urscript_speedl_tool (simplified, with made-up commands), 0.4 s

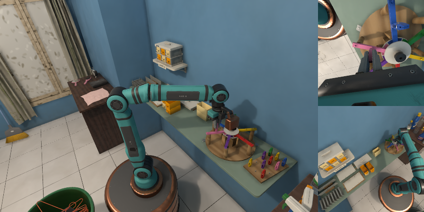R 269 715 818, 0 100 -1, 90 0 44, 9. Base. Camera 1718, -6 55 84, 99 11 0

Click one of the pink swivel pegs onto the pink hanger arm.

speedl(in_tool([0.001, -0.001, 0.027, 0.00, 0.00, 0.00]), a=5)
rq_move(255)
set_base([0.000, 0.000, 0.000])
